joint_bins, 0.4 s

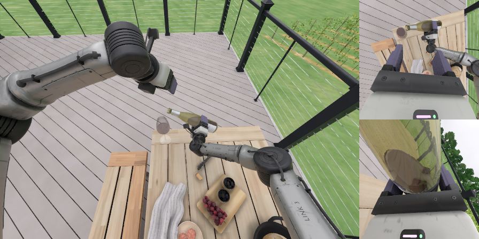R joints 67 13 -117 67 -22 -69 -110, 691 -85 987, 100 -6 -7, 3 -53 85, 75. L joints 99 33 -77 104 78 -84 55, 564 81 1361, 48 -22 -85, -32 -95 6, 68. Torso joints 501. Base. Head 4 54. Camera 232 5 1640, 58 4 -81, 6 -100 0

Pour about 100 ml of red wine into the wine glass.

134 124 119 128 134 123 99 177 130 135 130 126 128 140 91 184 128 128 128 128 128 128
